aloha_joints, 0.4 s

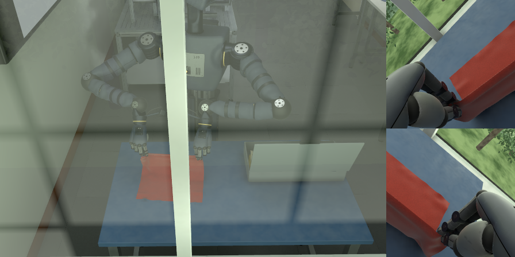R joints 58 48 -81 123 32 -70 64, 473 -123 129, 0 0 -100, 96 27 0, 0, tips 15 42 124, 26 47 125, 5 42 123, -10 43 56, -22 42 51. L joints 68 43 -97 131 26 -88 96, 428 120 129, 0 0 -100, -100 -7 0, 0, tips 15 -39 126, 19 -52 126, 5 -46 125, -10 -43 56, -22 -42 51. Torso joints 761. Base. Camera 1681 477 1272, -76 -23 -60, -28 96 -2
[1.181, 0.750, -1.686, 2.281, 0.459, -1.540, 1.683, 0.00, 0.015, -0.039, 0.126, 0.019, -0.052, 0.126, 0.005, -0.046, 0.125, -0.010, -0.043, 0.056, -0.022, -0.042, 0.051, 1.010, 0.841, -1.409, 2.147, 0.551, -1.226, 1.115, 0.00, 0.015, 0.042, 0.124, 0.026, 0.047, 0.125, 0.005, 0.042, 0.123, -0.010, 0.043, 0.056, -0.022, 0.042, 0.051, 0.761, 0.000, 0.000, 0.000]

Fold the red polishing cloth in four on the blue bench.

[1.196, 0.739, -1.682, 2.103, 0.486, -1.405, 1.619, 0.00, 0.018, -0.072, 0.110, 0.020, -0.035, 0.120, 0.005, -0.035, 0.117, -0.010, -0.043, 0.056, -0.021, -0.041, 0.052, 1.036, 0.738, -1.408, 1.914, 0.600, -1.120, 1.012, 0.00, 0.018, 0.069, 0.110, 0.018, 0.034, 0.118, 0.004, 0.034, 0.117, -0.011, 0.043, 0.056, -0.021, 0.041, 0.051, 0.761, 0.000, 0.000, 0.000]
